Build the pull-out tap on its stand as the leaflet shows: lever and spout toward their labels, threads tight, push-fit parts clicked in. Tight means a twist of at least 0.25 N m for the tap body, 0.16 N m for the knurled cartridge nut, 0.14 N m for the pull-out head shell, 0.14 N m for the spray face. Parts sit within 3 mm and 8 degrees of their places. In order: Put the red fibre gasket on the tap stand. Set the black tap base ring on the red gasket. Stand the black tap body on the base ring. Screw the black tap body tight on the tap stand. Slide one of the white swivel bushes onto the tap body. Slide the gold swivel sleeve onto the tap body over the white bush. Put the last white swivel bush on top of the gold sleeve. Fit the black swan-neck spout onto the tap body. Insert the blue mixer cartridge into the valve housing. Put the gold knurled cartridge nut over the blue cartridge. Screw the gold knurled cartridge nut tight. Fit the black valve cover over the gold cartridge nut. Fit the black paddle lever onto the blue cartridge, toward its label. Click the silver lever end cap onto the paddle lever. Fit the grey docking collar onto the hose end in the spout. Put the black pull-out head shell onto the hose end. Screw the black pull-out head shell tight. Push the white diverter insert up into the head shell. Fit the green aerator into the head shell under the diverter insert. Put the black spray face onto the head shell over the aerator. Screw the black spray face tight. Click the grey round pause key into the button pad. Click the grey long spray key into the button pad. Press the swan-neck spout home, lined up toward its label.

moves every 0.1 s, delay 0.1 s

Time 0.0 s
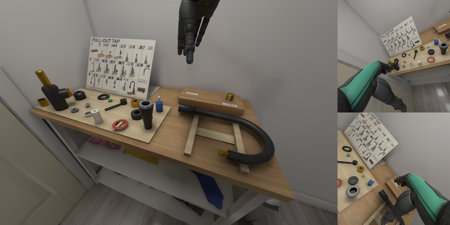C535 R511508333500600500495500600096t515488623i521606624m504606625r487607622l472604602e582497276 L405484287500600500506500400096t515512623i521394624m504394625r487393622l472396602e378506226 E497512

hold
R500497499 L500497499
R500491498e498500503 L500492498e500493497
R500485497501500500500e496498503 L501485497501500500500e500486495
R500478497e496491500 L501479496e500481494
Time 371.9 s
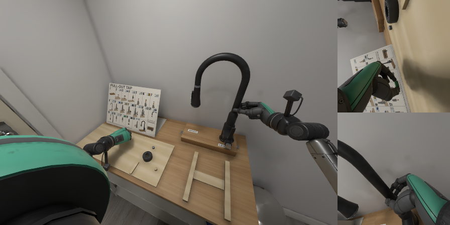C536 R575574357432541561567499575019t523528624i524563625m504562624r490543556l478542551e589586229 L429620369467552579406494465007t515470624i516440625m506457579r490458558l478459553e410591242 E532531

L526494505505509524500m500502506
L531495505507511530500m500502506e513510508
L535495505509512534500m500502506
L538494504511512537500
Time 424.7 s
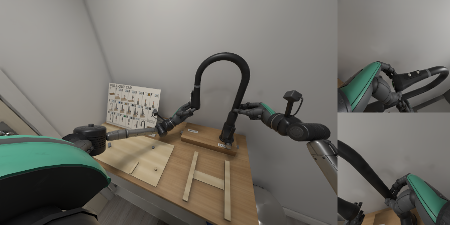C536 R575574356433542562567499574018t524528624i522562624m506560622r490543556l478542551e588586229 L529578376578445471464499407044t515483624i524423625m506424625r490460564l478461557e428570317 E532531

Lt501475494i498515497m500514496r500500497l501499498
Lr500500497l501499498
Lr500500497l500500498
Lr500499497l500500498
L499500500500493499500
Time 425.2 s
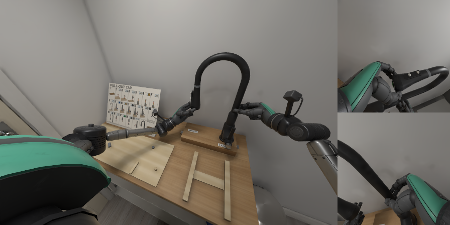C536 R575574356433542562567499574018t524528624i522562624m506560622r490543556l478542551e588586229 L529578376578445471464499407044t515482624i524423625m506424625r490460559l479460554e428570317 E532531

L499500497500477499500r500499498l500499498
L499499494500463499500
L500499493500457499500
L500500495500462500500r499499499l500499499e512534475
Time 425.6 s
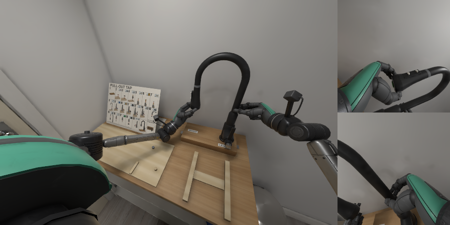C536 R575574356433542562567499574018t524528624i522561624m506560622r490543556l478542551e589586229 L529578375583444500499499400043t516482624i524423625m506424625r490459557l479459552e425580308 E532531

L500500498499478500500
hold
L499499501500497499500t497477495i499518497m500515496r500499499
hold
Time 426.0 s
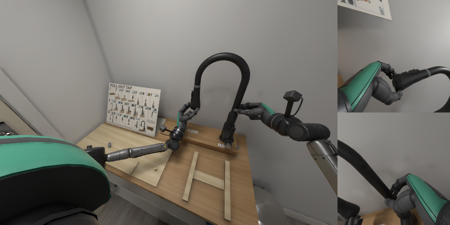C536 R575574356433542562567499574018t524528624i522562624m506560622r490543556l478542551e588586229 L529578375580444521524498403043t519481624i523422626m506424626r490458556l478458551e427584305 E532531

Rt501545474i499483493m499488496
L500499501t496477494
hold
Lt495477495i500517496
L501498501
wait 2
L501499500500491500500t494476495m501514495
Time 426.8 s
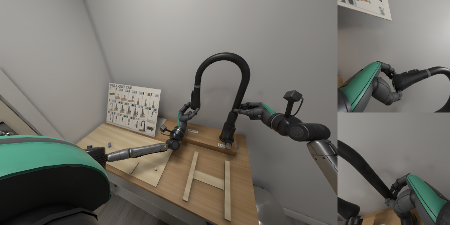C536 R575574356433541562567499574018t524528624i523562624m506560622r490543556l478542551e589586229 L529578375580444521525498403043t518482624i523422626m505424626r490457556l478458551e428584305 E532531

L501499499500484500500
L502499499500481500500
L503499499500482500500
L504499501499487500500t493476494i499514497
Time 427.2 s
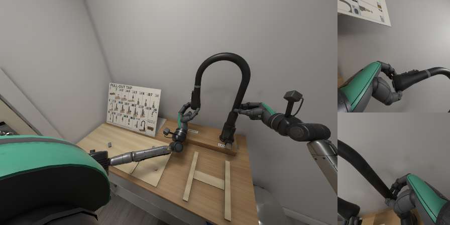C536 R575574356433542562568499574018t524529624i523562624m506560623r490543556l478542551e589586229 L529578375576444533539498408043t518482624i524424625m505424626r490457556l478458551e431588302 E532531

hold
L503499502500496500500
Lt492477495m501515495
hold
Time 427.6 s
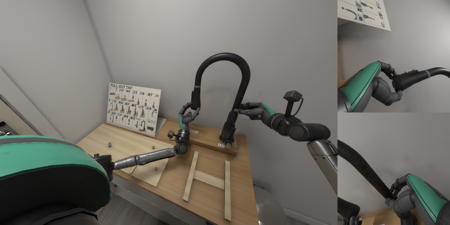C536 R575574356433542562568499574018t524529624i523562624m506560623r490543556l478542551e589586229 L529578375572444540547497412043t518482623i524423625m505424626r490457556l478458551e434591301 E532531

L503499503500496500500t492473494i498516497m501517494
L504499502500490500500t492471492i498517496m501519493
L505499501500484500500t492470492i498518496
L505499501500480501500t491470492
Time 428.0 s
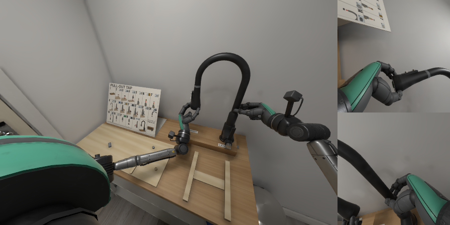C536 R575574356433542562568499574018t524529624i523562624m506560623r490543556l478542551e589586229 L529578374571443542550497413043t518481623i524423625m505423626r490457556l478458551e435592300 E532531

L507499501499481501500t500469492m500518494
L508499503499487500500
L507499505
hold
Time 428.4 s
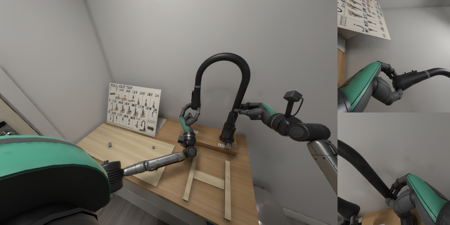C536 R576574356433542562568499574017t523530623i523563624m506561623r490543556l478542551e589586229 L529579374561444556567497425040t521479623i524424625m505424626r490457556l478458551e443596297 E532531

hold
Rt503537480i498482493m500488496 L504497503t497478496i498513498m500514496
Rt503532484i498485494m500491497l500500501 L502497500499500499500t499493499i499504500m500505499
Rt503528488i498487496m500494499r500500501 Lt500501500i500499500m501500500
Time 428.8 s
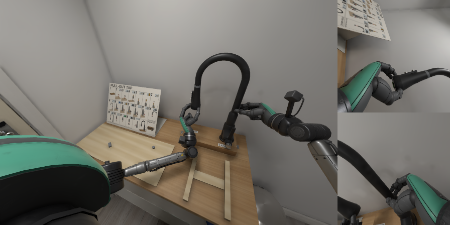C536 R575574356433541561567500574016t522532623i524563625m506561624r490543556l478542551e589586229 L528579373560443556567498426040t521478623i524423626m505423627r490457556l478458551e443596297 E532531

Rt502523491i498490497m500496500r500499502l501499502 L503499502t501502500m501500500
Rt500517494i499493498m500499501l501499502 L502504502t501503500i500500499m500500499
Rt499511497i500496499m500501501r500499502l501499502 L501510501500499500500t500503500i500499500m500499499
Rt497505499i500499499m500502500r500499502l500499502 L501515501t499506500i500495500m500496499r500501501l500501501
